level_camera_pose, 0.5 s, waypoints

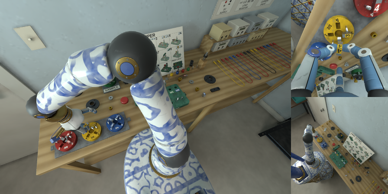R -290 564 230, 7 98 16, -54 -10 83, 51, tips 0 -13 147, 11 8 147, -65 38 147. Base. Head -22 55. Camera 675, 0 82 57, 100 0 0
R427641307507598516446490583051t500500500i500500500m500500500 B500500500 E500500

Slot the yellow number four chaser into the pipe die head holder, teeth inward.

R425648301505599516434491575036t500507498i492490494
